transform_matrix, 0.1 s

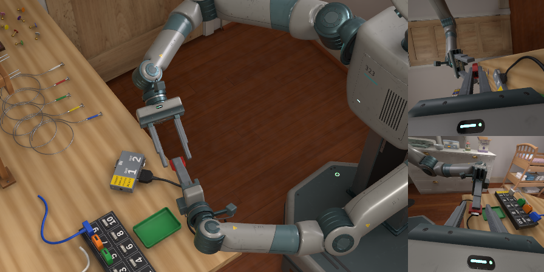R 623 -280 154, 27 87 -42, 95 -31 -4, 58. L 626 -269 140, -32 -94 -11, -1 12 -99, 14. Camera 1209 586 1614, -38 -48 -79, -78 63 -1
right matrix: 0.166 0.949 0.269 0.623 0.389 -0.314 0.866 -0.280 0.906 -0.039 -0.421 0.154; gripper: 0.058
left matrix: -0.947 -0.011 -0.322 0.626 0.319 0.124 -0.940 -0.269 0.051 -0.992 -0.114 0.140; gripper: 0.014

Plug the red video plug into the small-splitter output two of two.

right matrix: 0.177 0.943 0.282 0.620 0.396 -0.331 0.857 -0.305 0.901 -0.040 -0.432 0.162; gripper: 0.076
left matrix: -0.946 -0.011 -0.324 0.626 0.320 0.123 -0.939 -0.269 0.050 -0.992 -0.113 0.141; gripper: 0.000
